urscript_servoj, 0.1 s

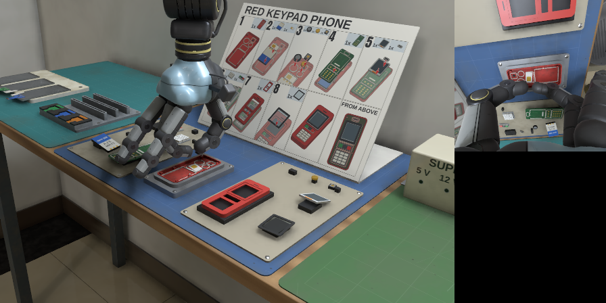R joints 42 50 32 105 -43 37 -134, 678 -211 44, 0 0 -100, -87 49 0, 6, tips 0 -16 158, 30 122 159, 0 13 160, -30 125 157. Torso joints 583. Camera -11 -570 398, 84 35 -41, 40 -92 3
servoj([0.7322, 0.8702, 0.5604, 1.8406, -0.7511, 0.6493, -2.3426])
rq_move(245)
set_thumb([0.000, -0.016, 0.158])
set_index([0.030, 0.122, 0.159])
set_middle([0.000, 0.013, 0.160])
set_ring([-0.030, 0.125, 0.157])
set_torso([0.583])

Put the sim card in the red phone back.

servoj([0.7297, 0.8819, 0.5633, 1.8349, -0.7616, 0.6573, -2.3671])
rq_move(233)
set_thumb([0.000, -0.021, 0.158])
set_index([0.030, 0.125, 0.157])
set_middle([0.000, 0.018, 0.160])
set_ring([-0.030, 0.124, 0.157])
